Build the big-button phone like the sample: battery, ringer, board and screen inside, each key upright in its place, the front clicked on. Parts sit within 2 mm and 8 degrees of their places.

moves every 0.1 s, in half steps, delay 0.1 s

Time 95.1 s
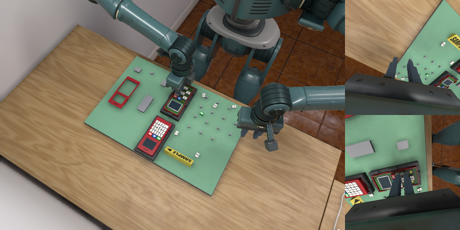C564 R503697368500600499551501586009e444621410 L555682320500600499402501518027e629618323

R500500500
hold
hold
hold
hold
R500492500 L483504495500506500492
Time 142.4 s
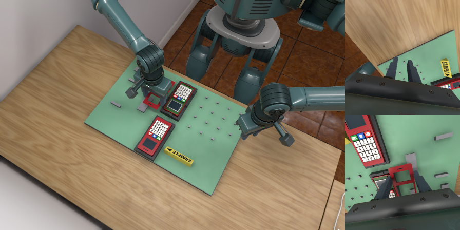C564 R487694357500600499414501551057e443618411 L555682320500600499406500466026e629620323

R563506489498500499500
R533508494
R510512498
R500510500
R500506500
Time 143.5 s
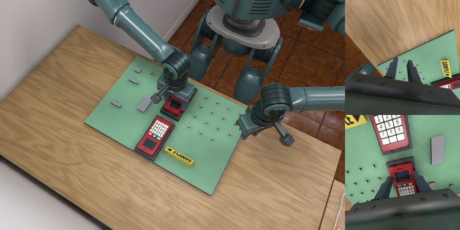C564 R499698355501600499414502551057e447620406 L555682320500600499406500466026e629620323

R500506500
R500504500
hold
hold
R500502500500500500506
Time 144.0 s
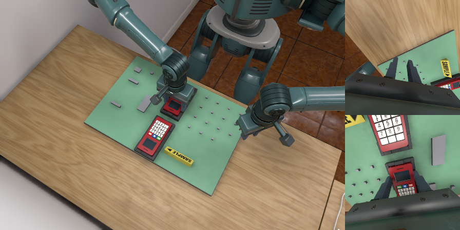C564 R499699355501600499414502551057e447621406 L555682320500600499406500466026e629620323

hold
hold
hold
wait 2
R500488500
R501480503501500503486
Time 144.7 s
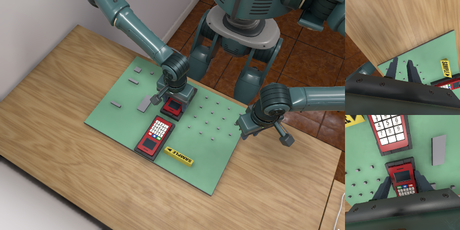C564 R499698355501600499414502551063e447620406 L555682320500600499406500466026e629620323

R507484514
R516494524
R516500528
R516502528
R510502517
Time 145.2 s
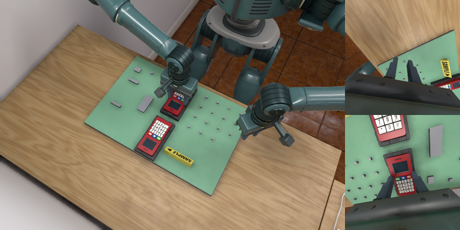C564 R502696361500600499414501551049e446619407 L555682320500600499406500466026e629620323

R504504506
R500508500
R500510500
R500512500
R500516500
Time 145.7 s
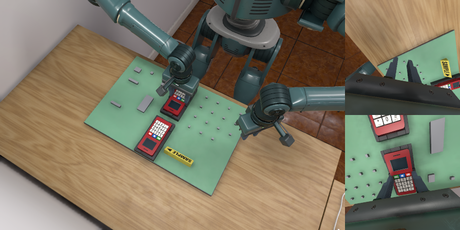C564 R503698362500600499414501551049e446620406 L555682320500600499406500466026e629620323

R500520500
R500526500
R500532500
R500538500
R500546500
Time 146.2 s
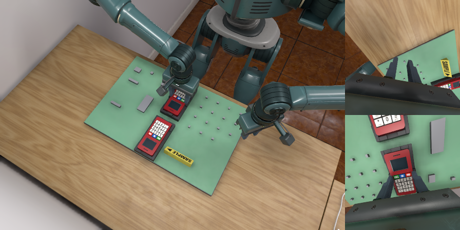C564 R503698362500600499414501551050e446620406 L555682320500600499406500466026e629620323

R500550500
R499502497
R498504495500500500500
hold
hold
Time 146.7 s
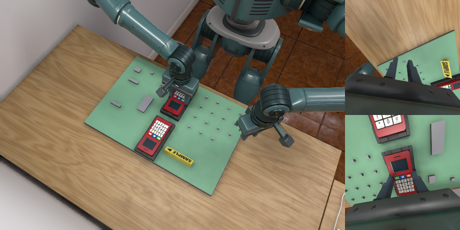C564 R502698361500600499414500551049e446620406 L555682320500600499406500466026e629620323

hold
R500504500
R499500502
L500502500
R499498502
R500494504503500499500
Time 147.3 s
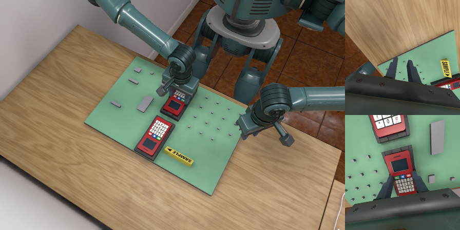C564 R502698361500600499414501551049e446620406 L555682320500600499406500466026e629620323

R502492505
hold
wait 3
R500502500
R500506500
R500510500
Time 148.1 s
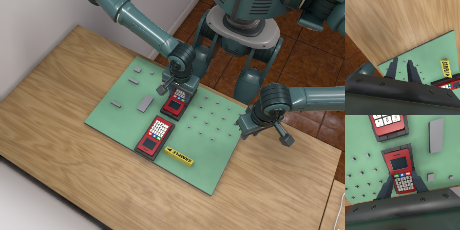C564 R503697362500600500414500551049e446620407 L555682320500600499406500466026e629620323

R500512500
R500514500
R500520500
R499526502
R499532502
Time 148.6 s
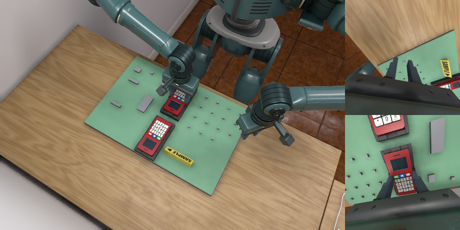C564 R503698362500600499414501551049e446620407 L555682320500600499406500466026e629620323

R499538502
R499544502
R499550502
R499500497500500500500
R498502495
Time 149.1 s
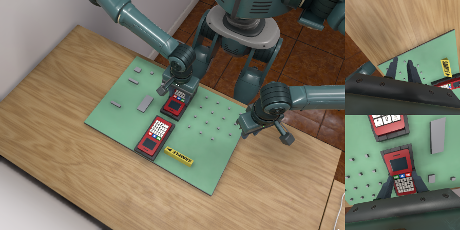C564 R503698362500600498414501551049e446621407 L555682320500600499406499466026e629620323

R500506496
hold
hold
hold
R499502502
R500500500
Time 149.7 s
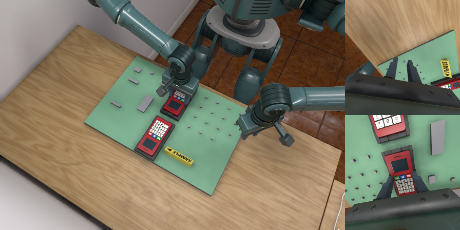C564 R502698361500600498414501551049e446621406 L555682320500600499406500466026e629620323

R499498502
R502494505501500498500
R502490505
R501492503
hold
hold
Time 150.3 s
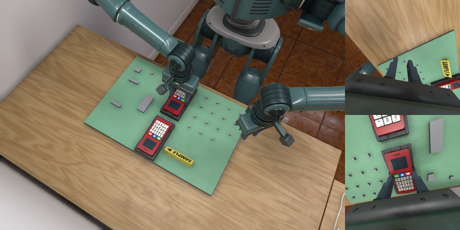C564 R503697362501600499414501551049e446620407 L555682320500600499406500466026e629620323

R500490500 L500502500500500500540
R497480503502500501540 L500502500500500500540
R484474513 L500500500500500500540
R467468527 L500500500500500500540
R447454545 L500500500500500500540
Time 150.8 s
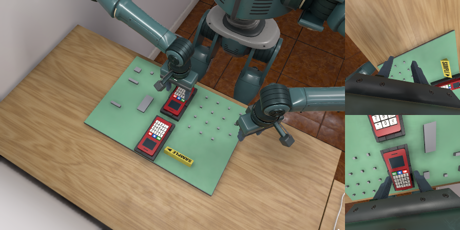C564 R499691365500600499414500551070e443617412 L555682320500600499406500466057e629620323

R433442557 L500500500500500500533
R427444561
R426452562e462478608
R424458562e472482608
R427466561
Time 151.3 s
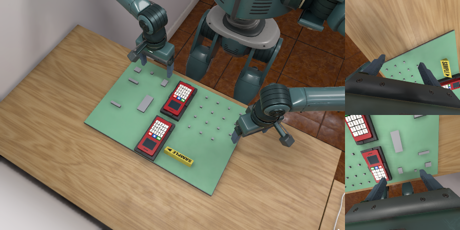C564 R479676382500600499414501551089e432610440 L555682320500600499406500466090e629620323

R442476550
R459484535
R480494518
hold
R498500499500500500500
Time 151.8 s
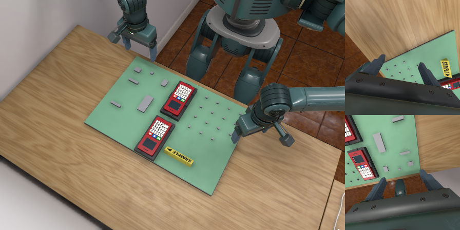C564 R470673390500600499414501551089e430611454 L555682320500600499406500466090e629620323

hold
hold
hold
hold
hold
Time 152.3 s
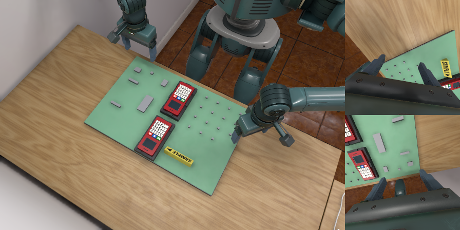C564 R469672390500600499414501551089e430612454 L555682320500600499406500466090e629620323

hold
hold
hold
hold
hold
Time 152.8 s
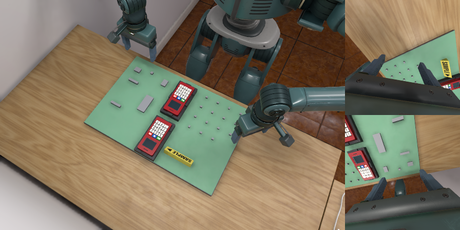C564 R469672390500600499414501551089e430612454 L555682320500600499406500466090e629620323

done
